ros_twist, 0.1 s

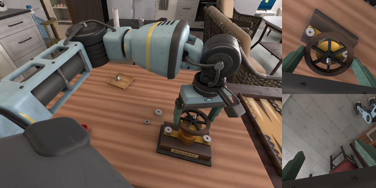R 14 -527 1052, 0 0 -100, 0 100 0, 110. L 489 93 958, 1 -1 -100, -69 72 -1, 100. Base. Head 40 42. Camera 187 53 1293, 57 47 -67, 64 -77 0

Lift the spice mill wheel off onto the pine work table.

right_twist: {linear: {x: 0.000, y: 0.000, z: 0.000}, angular: {x: 0.00, y: 0.00, z: 0.00}}
right_gripper: {position: 0.110}
left_twist: {linear: {x: 0.000, y: 0.000, z: 0.000}, angular: {x: 0.00, y: 0.00, z: 0.00}}
left_gripper: {position: 0.089}
cmd_vel: {linear: {x: 0.000, y: 0.000}, angular: {z: 0.00}}
head: {pan: 0.00, tilt: 0.00}
